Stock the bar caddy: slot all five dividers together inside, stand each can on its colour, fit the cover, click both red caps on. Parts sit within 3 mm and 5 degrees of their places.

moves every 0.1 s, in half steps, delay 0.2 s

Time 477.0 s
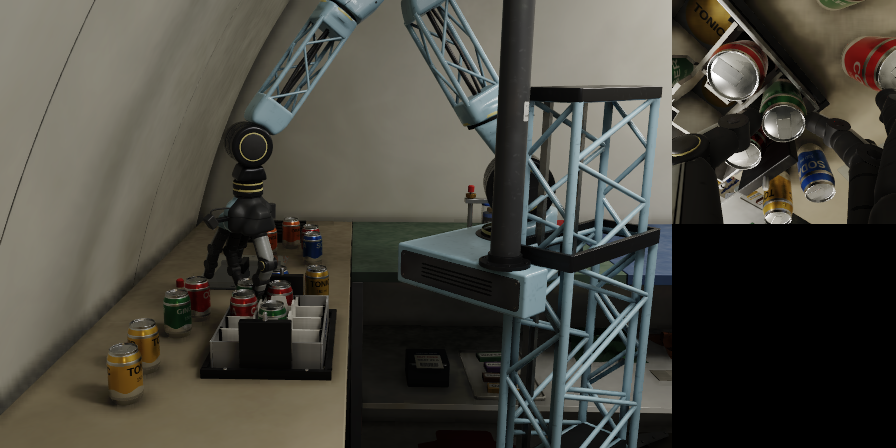C512 R457604584496600503432495573042t500465676i530598675m500531678r470595676e534449604

Rt500499500
Rt500499500m500501500
Rt500496500m500502500
Ri500496502m500503500
Rt500498500
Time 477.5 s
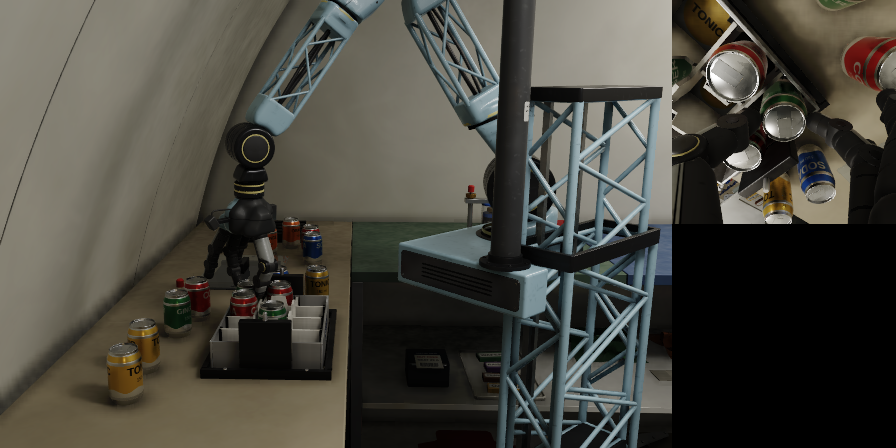C512 R457605584496600504432494573046t500464676i530598675m500534678r470595676e534449603

Ri500495502
R499494501
R499478501i500495503
R493458504t500498500i500507497m500502500r500511494
R483442505i500518490r500517491
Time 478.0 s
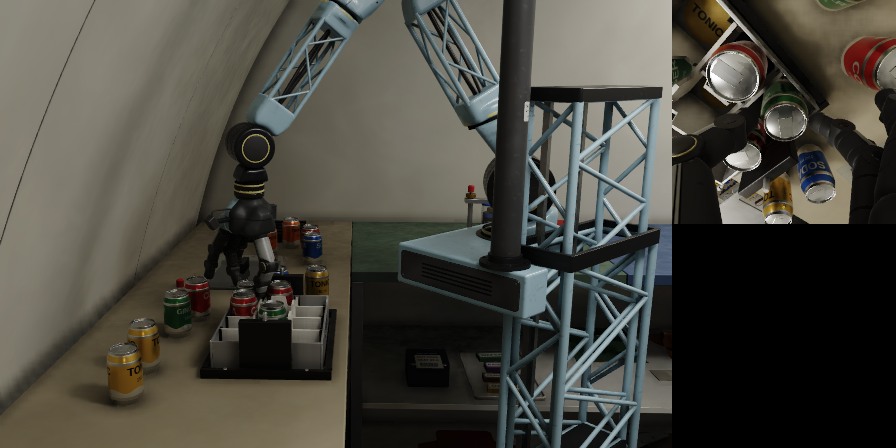C512 R457604584496600504432494573052t500461676i530596676m500536678r470595676e534448603

R456452515r500520488
R424478525i500516489r500516489
R402500536i500515489r500512491
R395508537i500512491r500508493
R410506531r500505496
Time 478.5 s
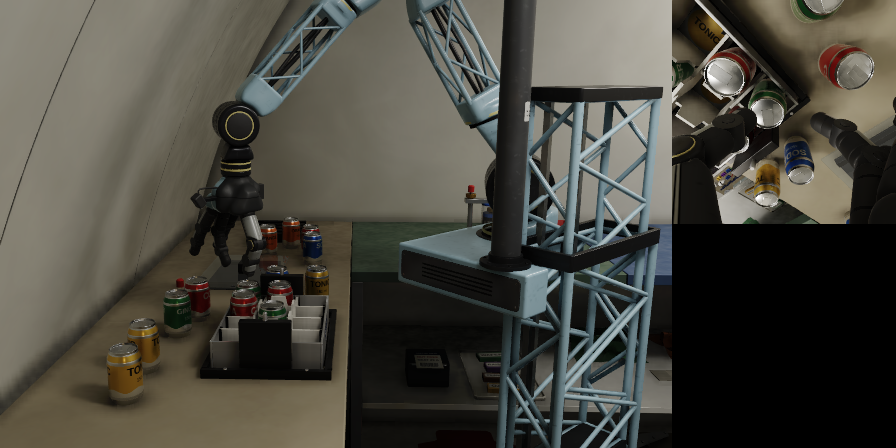C512 R448594586497600503432496573055t500460676i530612667m500538678r470616664e535448605

R437504521i500502498
R464502512
Ri500501499
R497500500i500503497
hold
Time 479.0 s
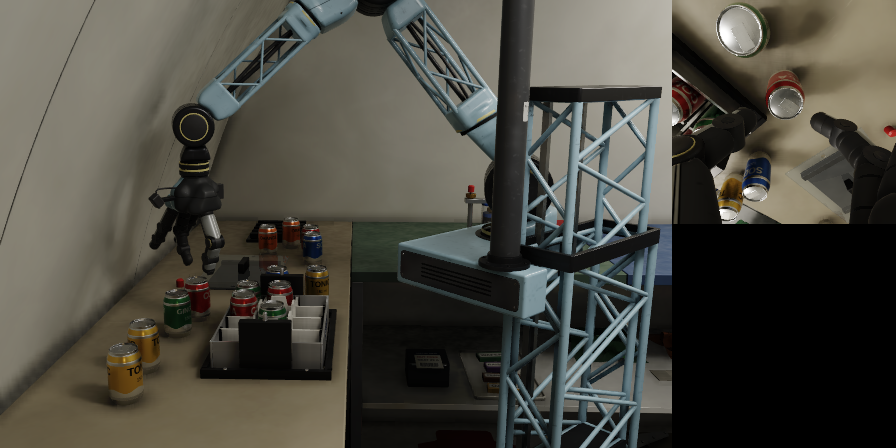C512 R429596593498600503432497573055t500460676i530623659m500538678r470624657e522457609

hold
R500510500
R499522499
R499538499
R500544500t500502500i500502498m500498500
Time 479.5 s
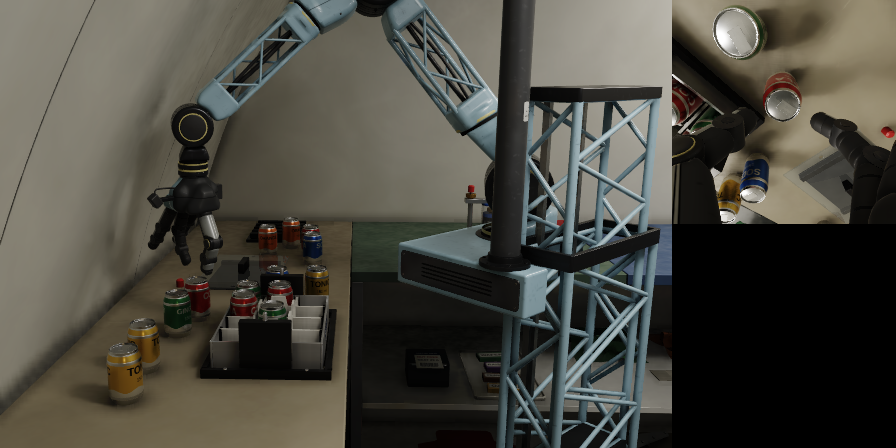C512 R429596593497600503432496573055t500460676i530622659m500538678r470624657e521457609

R501540501t500505500m500494500
R501528501t500508500m500491500
R501512499t500511500i500503497m500489500
R501504499t500512500m500493500
Rt500502499i500503497m500494498
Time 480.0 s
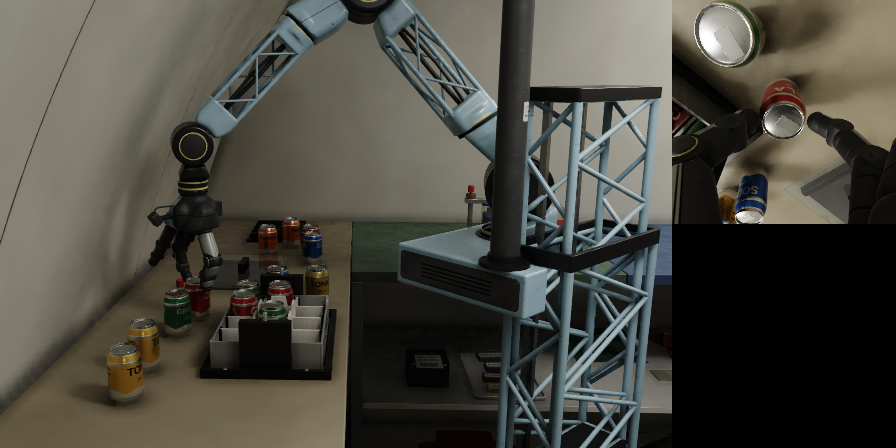C512 R428605593498600503432496573046t500464676i530621660m500533678r470624657e517461609

Rt500504498i500499500m500487496r500496503
Rt500507497i500496504m500481494r500493506
Ri500494505m500483495r500493506
Rt500510497i500494504m500483495r500492506
R500492500i500494504r500492506
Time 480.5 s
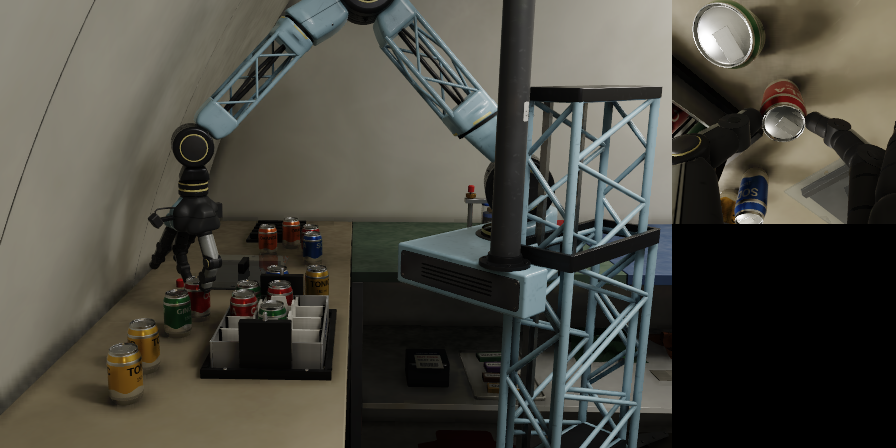C512 R428606593497600503432496573043t500466676i530617664m500531678r470621660e517461609

R500476500i500494504r500492506e513492507
R500446500t500510498i500493505r500492505
R501412501500500503500
R507394493501498504500i500497502r500496503
R515400481500494503500i500502499r500494503
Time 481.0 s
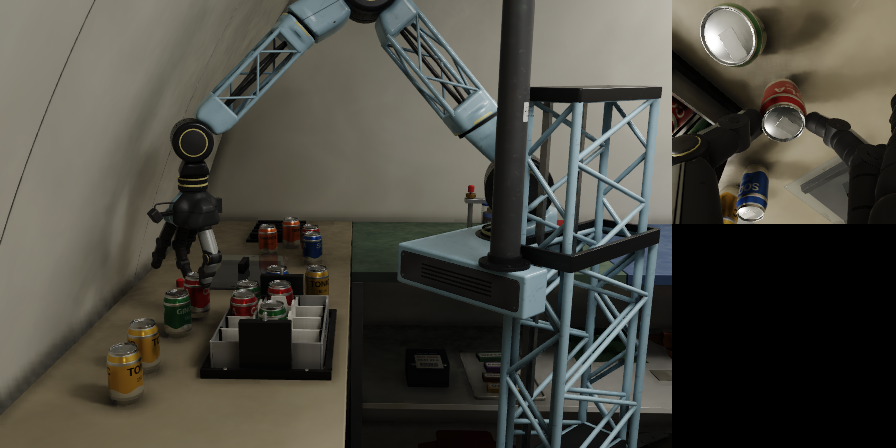C512 R428601593497600503432496573042t500466676i530608670m500531678r470609670e519459610

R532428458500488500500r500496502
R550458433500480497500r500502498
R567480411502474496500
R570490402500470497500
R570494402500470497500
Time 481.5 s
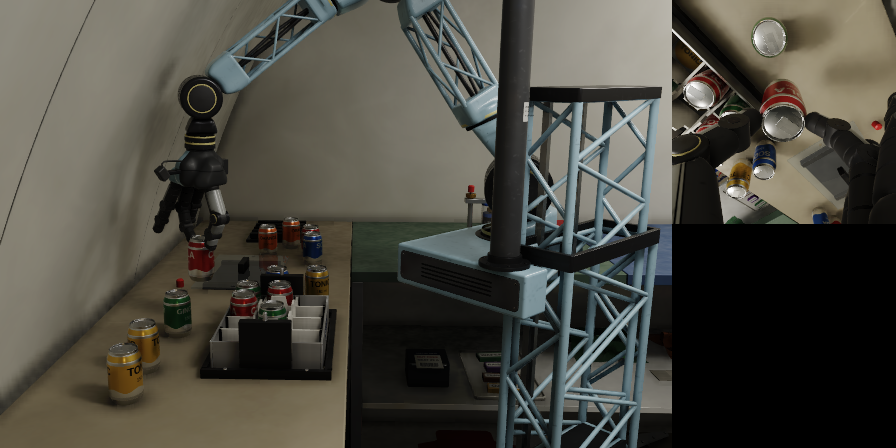C512 R434581585495600503427495568042t500466676i530607671m500531678r470598676e533449606

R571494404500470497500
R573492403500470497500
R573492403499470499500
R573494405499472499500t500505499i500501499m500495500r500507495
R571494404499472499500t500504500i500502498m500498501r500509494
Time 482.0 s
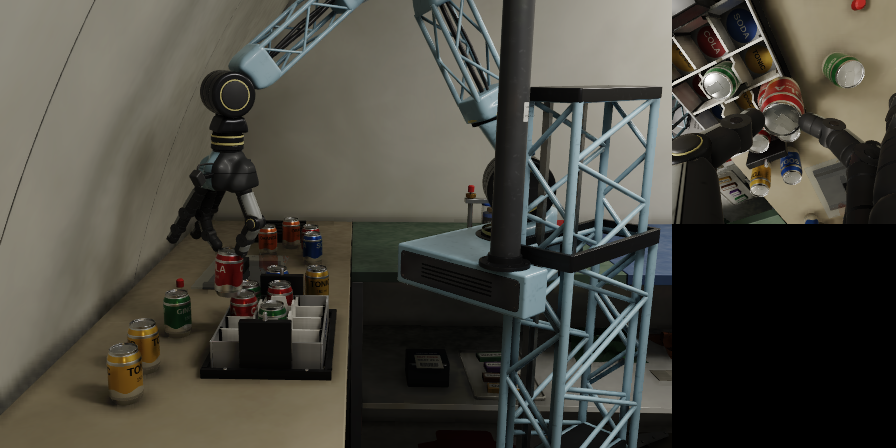C512 R452579561496600502411495546028t500470675i530608670m500522675r470601674e542444599

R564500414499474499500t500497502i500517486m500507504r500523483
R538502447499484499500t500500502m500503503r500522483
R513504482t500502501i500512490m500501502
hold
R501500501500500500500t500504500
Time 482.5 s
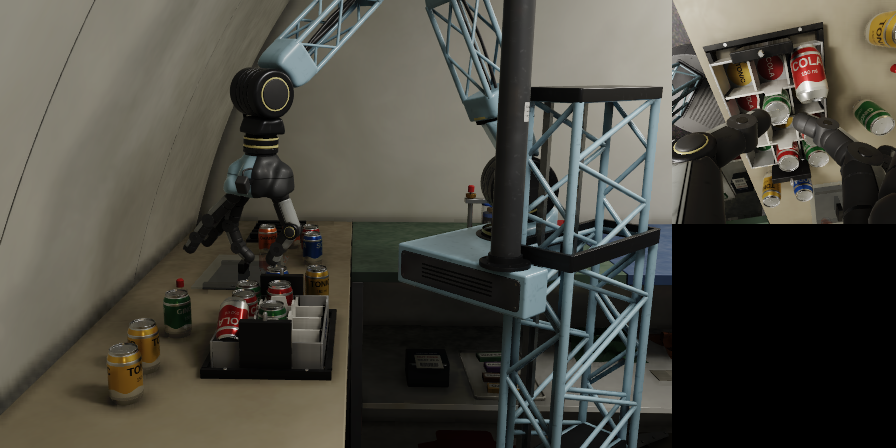C512 R468578539496600501403496526023t500474675i530620661m500520677r470617664e548442593

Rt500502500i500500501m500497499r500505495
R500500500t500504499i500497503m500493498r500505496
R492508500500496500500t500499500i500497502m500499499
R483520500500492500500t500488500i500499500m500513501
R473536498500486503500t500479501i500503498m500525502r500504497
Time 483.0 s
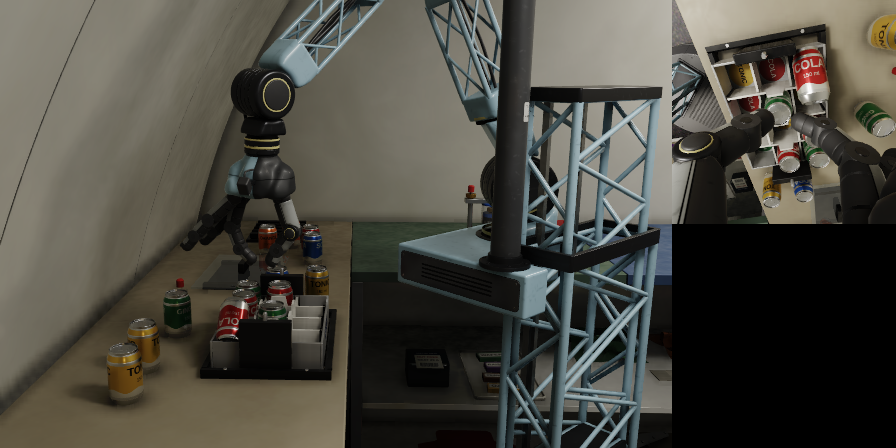C512 R468579539496600501403496525014t500478675i530624658m500516677r470619662e548442593

R466548499500482503500t500480500m500523501
R463554499500480503500t500487500
R460554499500480503500
R466546499500482503500
R472536499500486503500
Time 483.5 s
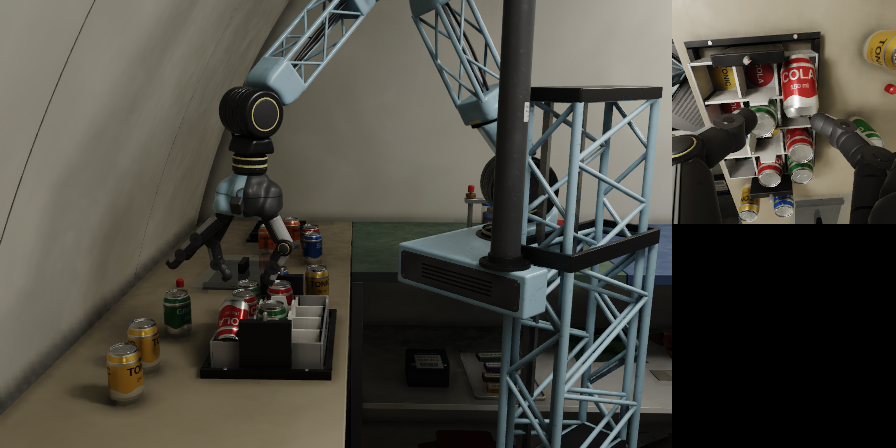C512 R461588539495600501401495513057t500459676i530625657m500539678r470624657e538446593

R484522501500492503500
hold
hold
hold
hold
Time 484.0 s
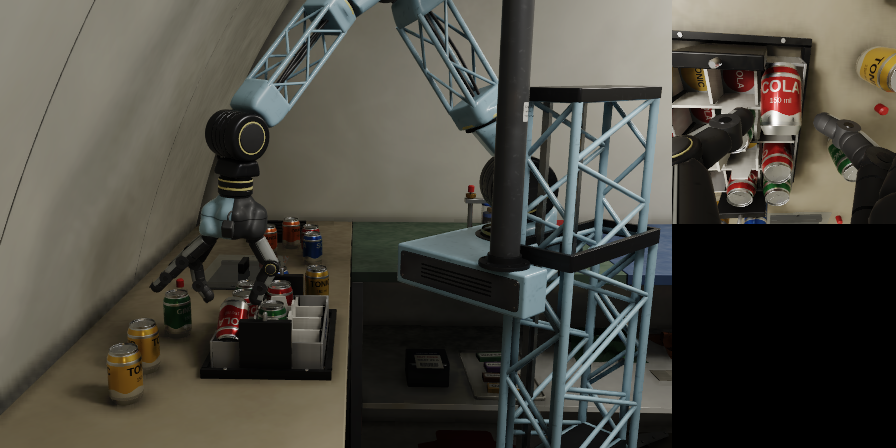C512 R455596539493600501400493503061t500457676i530625657m500541678r470625657e530451593

R500516500
R501532499
R501548499
R500552500t500502500m500498500
R501542501t500505500m500495500
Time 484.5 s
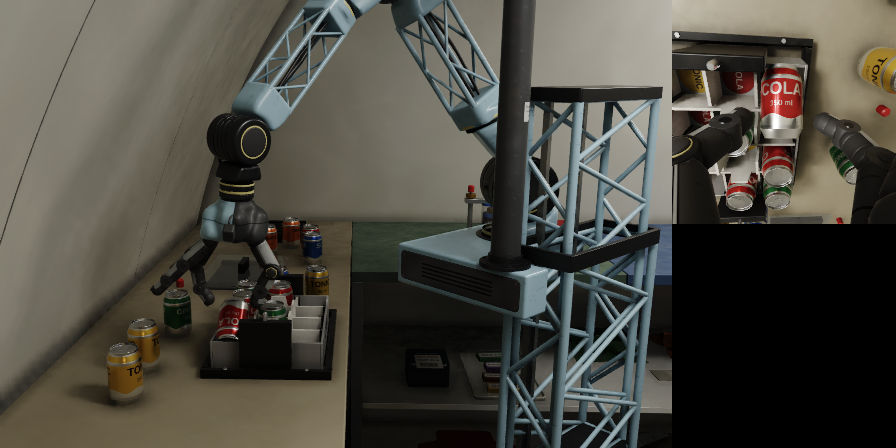C512 R455599539493600501400493503062t500457676i530625657m500541678r470625657e528452592

R500530500t500508500m500492500
R500514500t500511500m500490500
Rt500512500m500489500
Rt500501499m500497499
R500500500t500504498i500497502m500490497r500495504
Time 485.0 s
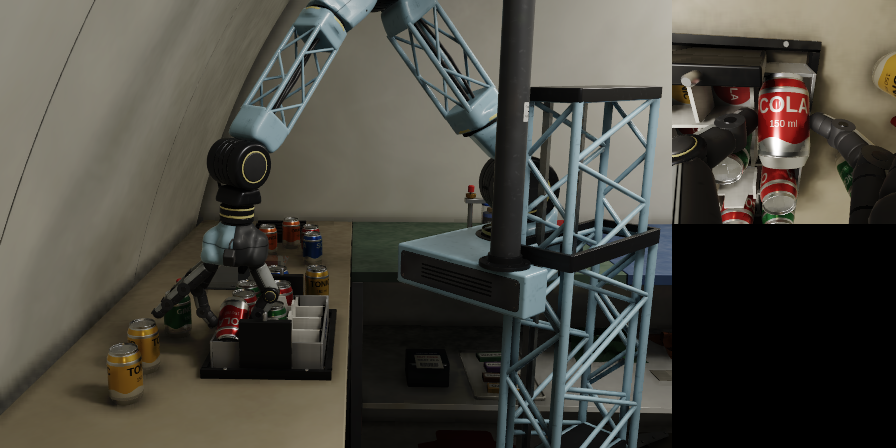C512 R455608538493600501400493503049t500463676i530625657m500535678r470625657e523456590

Rt500508497i500493506m500483495r500493506
Rt500510497i500493506r500492506
Rt500511498i500492506m500483496r500492506
Ri500492506r500492506
Ri500492506r500492505
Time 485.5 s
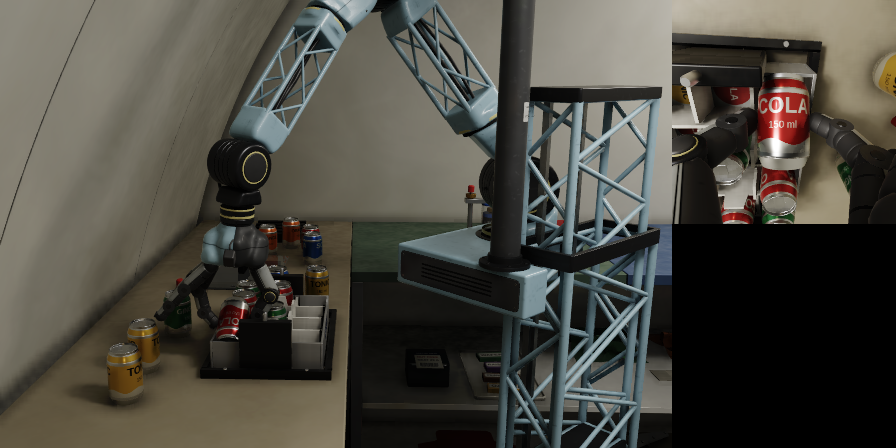C512 R455608539493600501400493503047t500463676i530619662m500534678r470618662e523456590

Ri500492505r500492505
R500498500i500492505r500492505
R500486503i500493504r500492505
R500472506497500500500i500493504r500492504
R501458507i500494503r500492504
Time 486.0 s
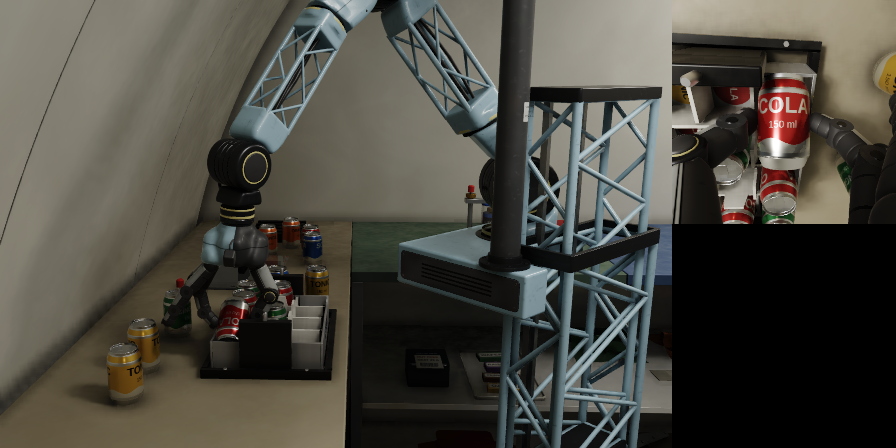C512 R455608539493600501400493503047t500463676i530606671m500534678r470606670e523456590

R501448504494500500500
R501432499489498500500i500496502r500496502
R502420496482500501500
R509430478479500501500
R515452452479502501500
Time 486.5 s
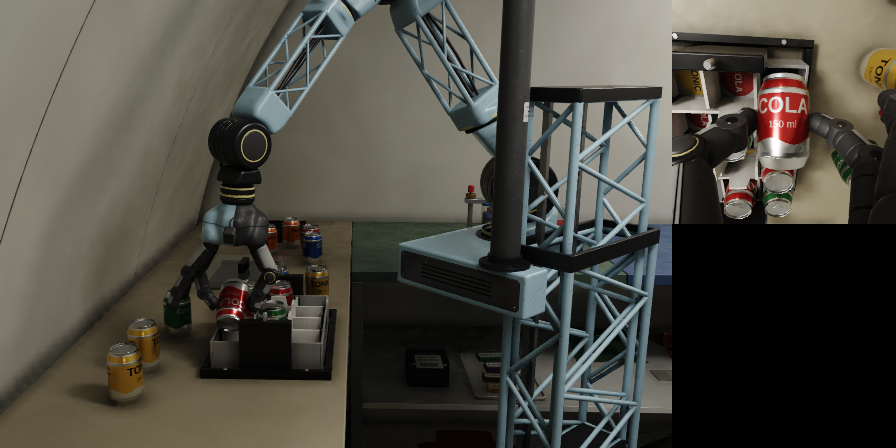C512 R455597539493600496400493503047t500463676i530599675m500534678r470596676e530451595

R520476425479502501500
R522488413477502502500
R526494406476502501500e489506505
R528498404474502502500e484508504
R527508407473502504500e479512504
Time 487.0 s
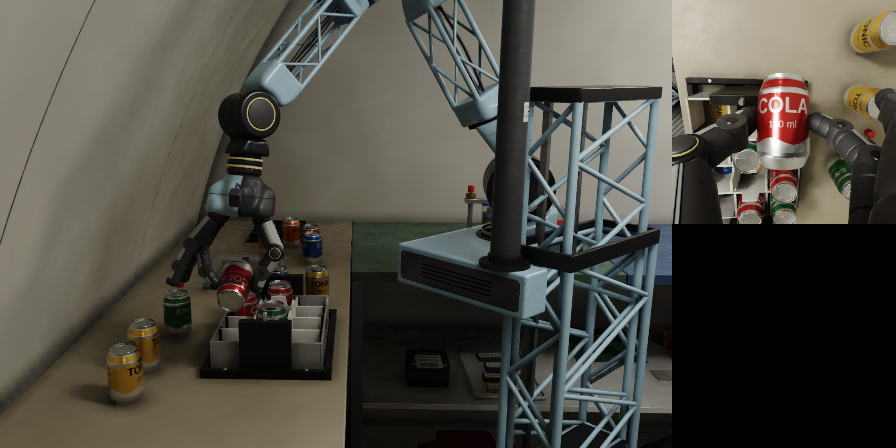C512 R459586526491597478401492506047t500463676i530597676m500534678r470595676e536447599

R526520409472502505500e469520505
R525538413469502505500e449532513
R523554420467502504500e430546520
R520568434470502504500
R517578448477502502500
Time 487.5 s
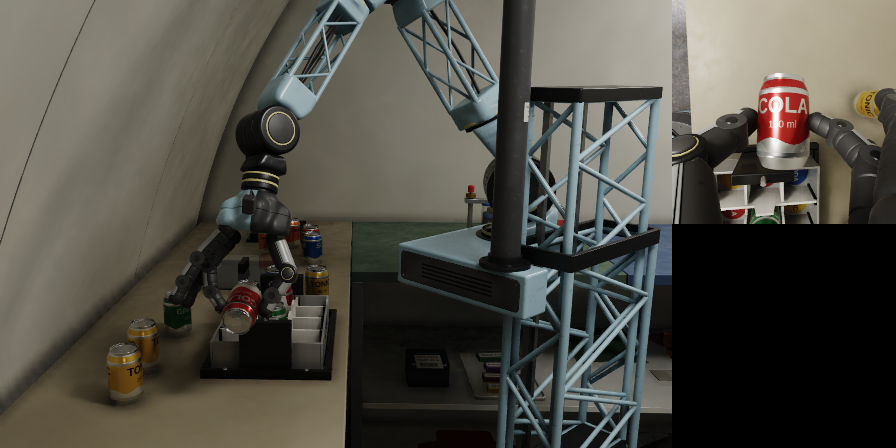C512 R465589502487590458401490510047t500463676i530597676m500534678r470595676e529451600

R512588463486500503500
R509590478
R506574489
R504550493
R503524497
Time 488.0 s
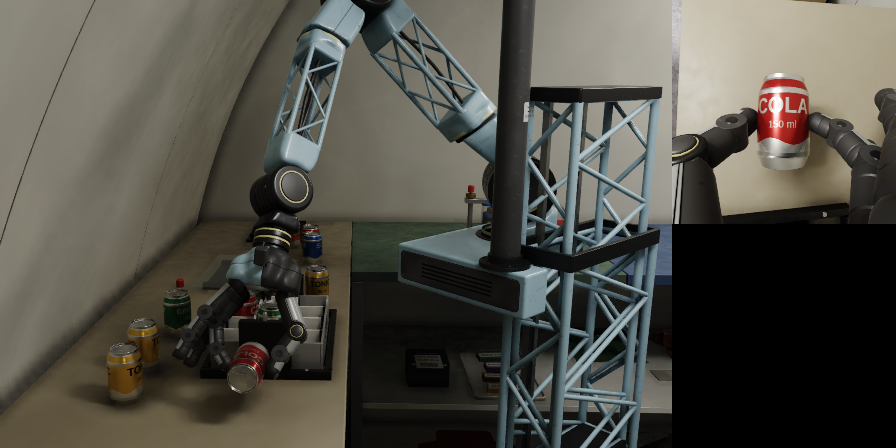C512 R468608489485582444401490512047t500463676i530597676m500534678r470595676e511465598

hold
hold
hold
hold
R500506500
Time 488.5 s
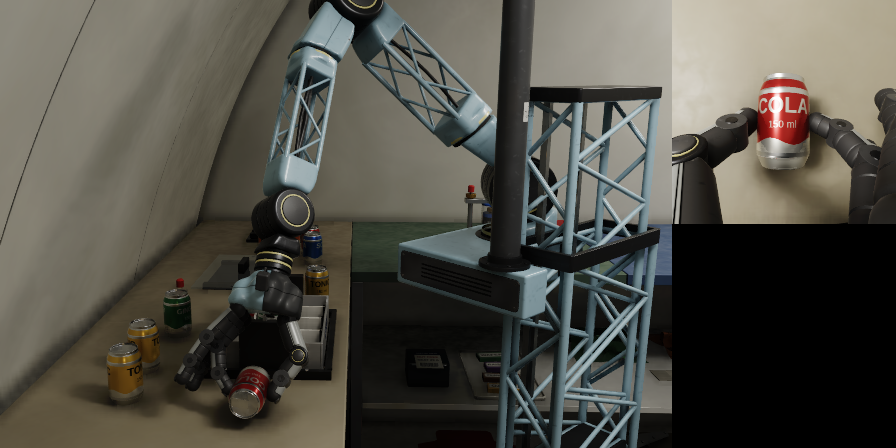C512 R469615489485581444401490512047t500463676i530597676m500534678r470595676e507469595

R500512500
R500518500
R501520501
R501518501
R500514500t500509498i500499500m500488497
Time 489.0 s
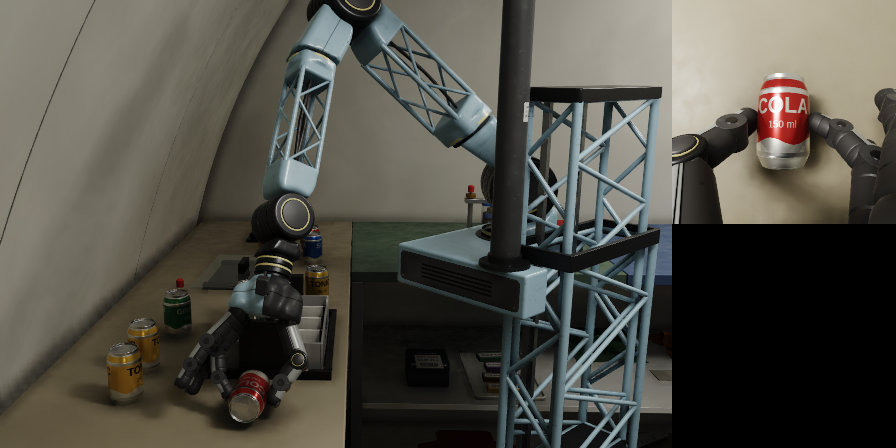C512 R469618488485581444401490512047t500463676i530597676m500534678r470595676e506470595

Rt500503499m500496499
R500504500t500499500i500501500m500501500
Ri500501500
Rt500499500
R500500500506502500500t500499500m500501500
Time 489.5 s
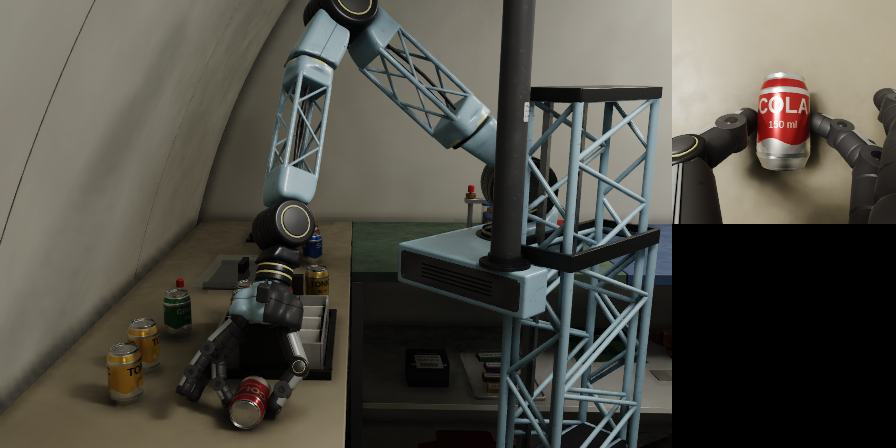C512 R469620488485581444401490512049t500462676i530596676m500535678r470595676e504472594

R500498497513502499500t500497500m500503500
R500496494520502498500t500493500i500509495m500507500r500510495
R499496493523502498500t500493500i500516491m500507500r500517491
R499496493526502498500t500495500i500520487r500517490e553470408
R499496493528502498500i500517488r500516489
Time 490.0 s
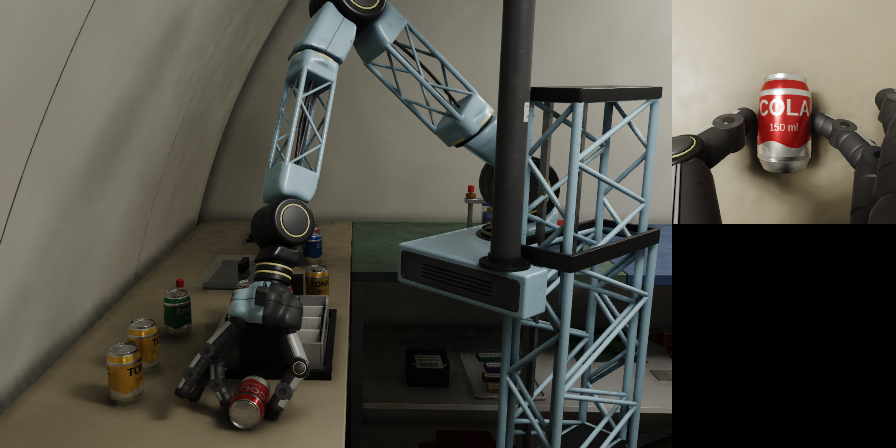C512 R469621488485585450401490512056t500459676i530599675m500538678r470597675e508468586

R500496494530502496500t500499500i500510492r500514490
R500496492531502498500i500507494r500510492e544488413
R499496490535502497500
R496498490540504498500r500503498e532508414
R497498489541504497500e529518414
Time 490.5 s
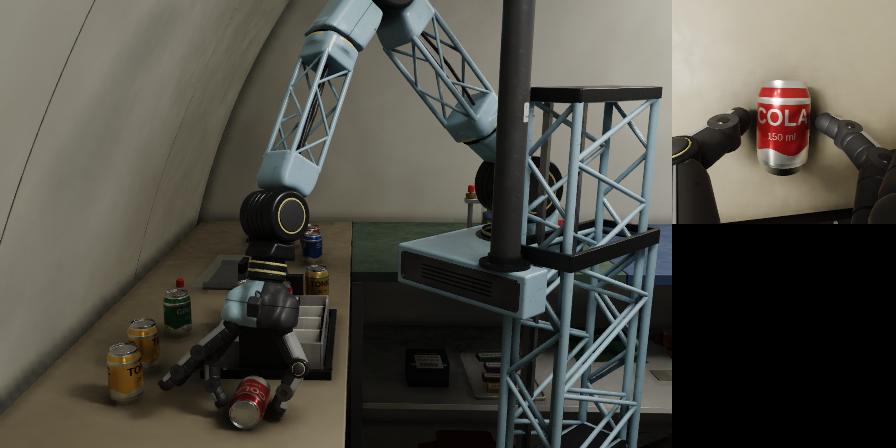C512 R469620487488595470401491511065t500455676i530622660m500543678r470622659e520463565

R499498490541504497500i500501499e523526414
R499498490541502497500e519532416
R499500487542502498500e512540420
R500502489542502498500e506548419
R499500487541504497500
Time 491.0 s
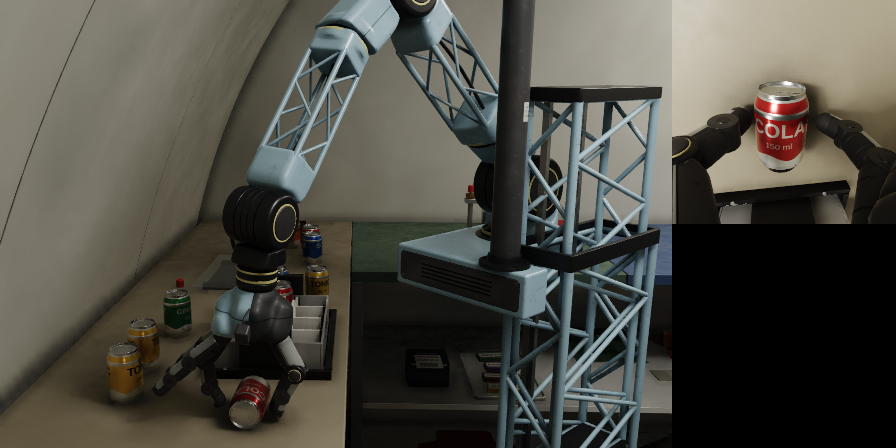C512 R468620485491600503401491511065t500455676i530624657m500543678r470625657e526467545

R499500490541504497500
R499502490541502497500
R500504489541502497500
R500504489541502497500
R499504490541502497500
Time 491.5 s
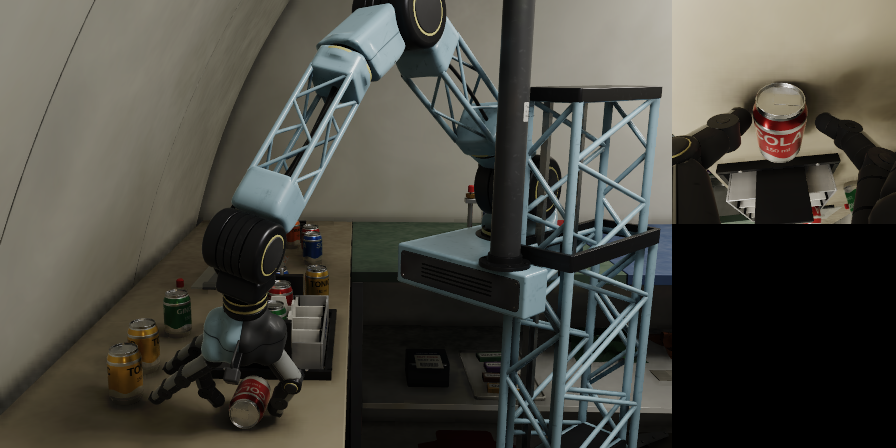C512 R468620483495593537401490510065t500455676i530625657m500543678r470625657e526480527

R500504492535502497500e485574453
R502502493526502498500
R500500497516500499500e483536488
R501500499
hold
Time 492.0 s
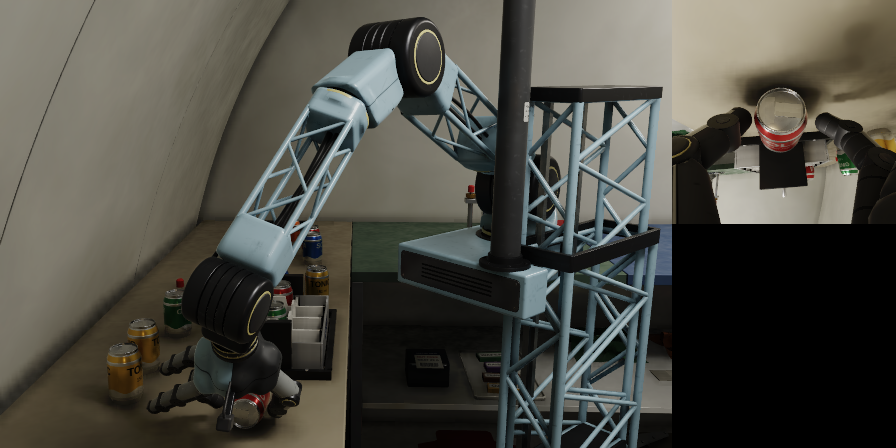C512 R468620481498578563401490509065t500455676i530625657m500543678r470625657e524497514

hold
hold
R503504503t500501500m500499500
R507506504t500505500m500495500
Rt500508500m500492500
